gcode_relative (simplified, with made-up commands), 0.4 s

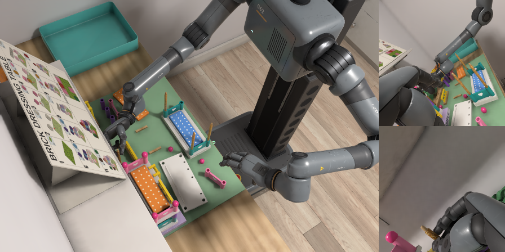R 708 24 157, 21 98 -1, 98 -21 1, 5, tips 16 37 124, 24 58 125, 6 58 125, -13 41 64. L 396 308 247, 13 -32 -94, -36 87 -35, 96, tips 17 13 122, 29 -106 123, 6 -107 125, -18 -107 121. Base. Camera 860 647 1415, -29 -41 -86, -87 49 6

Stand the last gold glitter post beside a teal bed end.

T1 G91 G1 X-0.1 Y-0.5 Z17.9 A0.0 B0.0 C0.0 S0.0
T1 M100 (thumb) 0.1 5.4 -2.3
T1 M100 (index) -1.0 -2.9 -2.0
T1 M100 (middle) 0.0 -2.9 -1.7
T1 M100 (ring) -0.1 0.0 -3.9
